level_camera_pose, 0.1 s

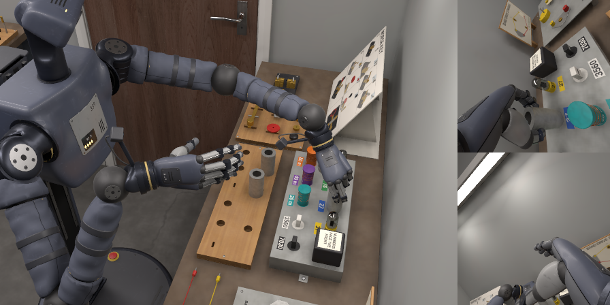R -30 686 781, 62 14 77, 77 -29 -57, 96, tips 15 -12 123, 21 106 124, 4 106 125, -13 107 122, -28 104 102. L 296 1000 950, 36 93 7, -19 0 98, 37, tips 15 -19 124, 24 -72 126, 6 -72 125, -10 -43 56, -22 -42 51. Base. Camera 1072, 0 67 74, 100 0 0
R493672445562514577577471443096t500500500i500500500m500500500r500500500l500500500 L574750487536593507481500598037t500500500i500500500m500500500r500500500l500500500 B500500500

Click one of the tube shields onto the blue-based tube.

L574751487536593507481500598023t501479496i499510498m500510497r500501500l501500501
